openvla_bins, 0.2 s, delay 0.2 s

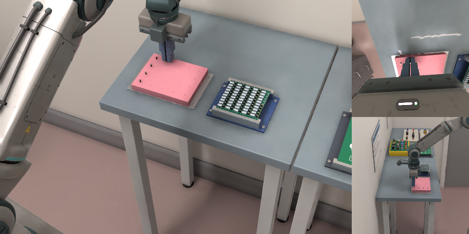R -19 -147 1208, 5 65 75, 90 29 -32, 3. Camera 1651, -5 -65 -76

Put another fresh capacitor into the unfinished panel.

129 122 120 128 128 128 0
